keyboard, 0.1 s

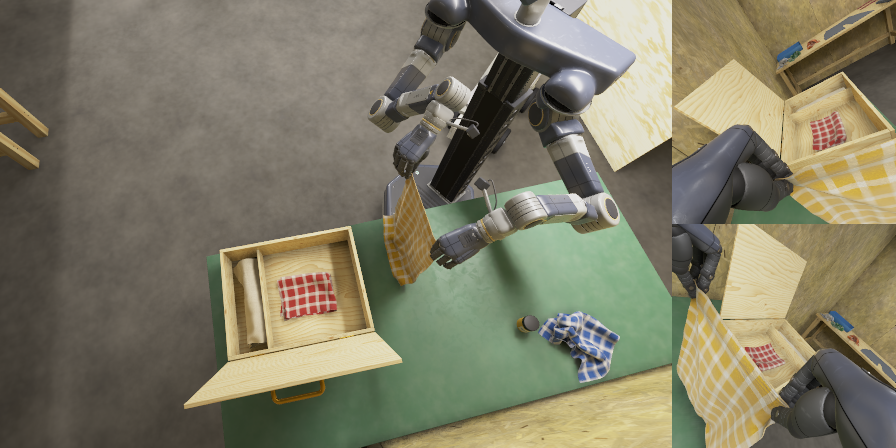R 203 897 531, -9 97 -22, -72 -22 -66, 0, tips 14 38 125, 17 51 125, 3 48 126, -13 47 122, -27 49 110. L 259 900 302, -25 97 0, 88 22 43, 0, tips 12 -44 124, 18 -52 126, 3 -49 125, -13 -47 122, -27 -49 109. Base. Camera 2060, 0 92 39, 100 0 0

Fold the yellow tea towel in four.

R> d9 f5 w2 L> d9 f6 w2
